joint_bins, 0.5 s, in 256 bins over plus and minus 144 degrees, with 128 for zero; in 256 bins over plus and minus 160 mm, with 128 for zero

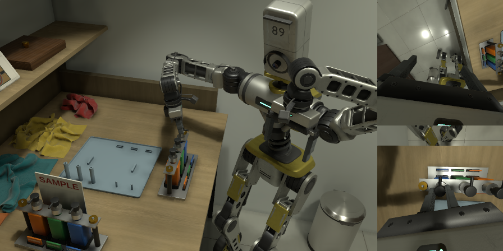R joints 79 80 -71 129 -73 98 -90, 285 -278 192, -19 15 -97, 64 77 0, 25. L joints 155 43 -122 94 -46 104 -137, 369 236 444, 0 0 -100, 0 -100 0, 110. Torso joints 431. Base. Camera 1059 588 977, -57 -61 -55, -74 67 4

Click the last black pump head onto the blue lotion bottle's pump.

126 128 127 128 126 126 127 39 128 128 128 128 128 128 128 255 127 128 128 128
